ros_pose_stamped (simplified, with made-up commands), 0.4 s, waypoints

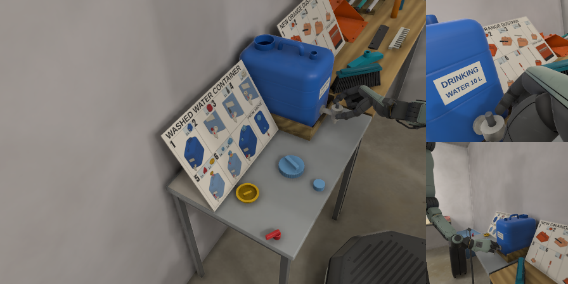R 489 -93 92, 64 52 -56, 71 -69 17, 31, tips 19 21 148, 19 90 150, 8 52 86, -14 48 76. Camera -21 787 935, 59 -38 -71, -62 -77 -10
pose: {position: {x: 0.4890, y: -0.0933, z: 0.0918}, orientation: {x: -0.798, y: -0.382, z: -0.454, w: 0.108}}
gripper: {position: 0.0307}
thumb: {thumb_x: 0.0195, thumb_y: 0.0209, thumb_z: 0.1482}
index: {index_x: 0.0191, index_y: 0.0899, index_z: 0.1500}
middle: {middle_x: 0.0084, middle_y: 0.0517, middle_z: 0.0858}
ring: {ring_x: -0.0137, ring_y: 0.0482, ring_z: 0.0758}

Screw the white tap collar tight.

pose: {position: {x: 0.4906, y: -0.0946, z: 0.0918}, orientation: {x: -0.736, y: -0.501, z: -0.424, w: 0.166}}
gripper: {position: 0.0297}
thumb: {thumb_x: 0.0195, thumb_y: 0.0227, thumb_z: 0.1483}
index: {index_x: 0.0190, index_y: 0.0901, index_z: 0.1500}
middle: {middle_x: 0.0074, middle_y: 0.0522, middle_z: 0.0889}
ring: {ring_x: -0.0137, ring_y: 0.0483, ring_z: 0.0792}
